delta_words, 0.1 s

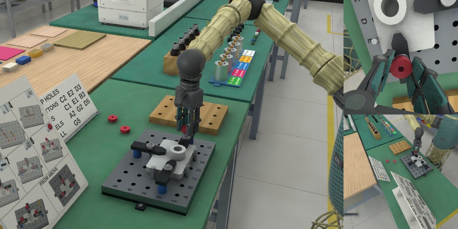R 75 686 1165, 1 100 1, -69 0 73, 34. Base. Camera 815, 1 48 88, 100 -3 0

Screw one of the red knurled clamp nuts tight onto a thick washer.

R down 1 tipaway 0 close 6 B500500500
